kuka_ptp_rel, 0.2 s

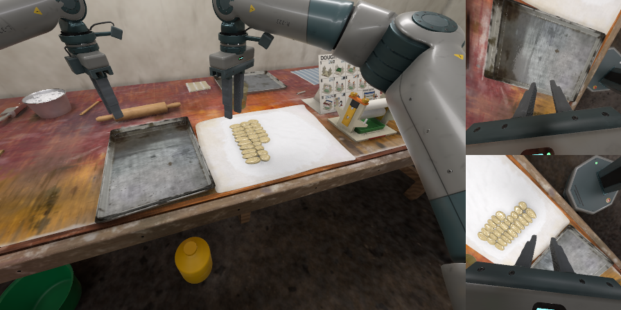R joints 109 11 -89 75 -74 99 13, 645 2 240, 0 0 -100, -79 61 0, 35. L joints 113 48 -96 85 -76 102 -5, 642 362 239, 0 -1 -100, -68 -73 0, 35. Torso joints 606. Base. Head 0 42. Camera 139 4 517, 74 0 -67, 0 -100 0

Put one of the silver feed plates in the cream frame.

R: PTP_REL {A1 -0.05, A2 0.02, A3 -0.02, A4 -0.10, A5 -0.02, A6 -0.01, A7 -0.12}
L: PTP_REL {A1 -0.04, A2 -0.12, A3 -0.02, A4 -0.13, A5 -0.01, A6 0.00, A7 -0.03}
SET_base({forward -35.9, left 22.8, turn_left 2.04})
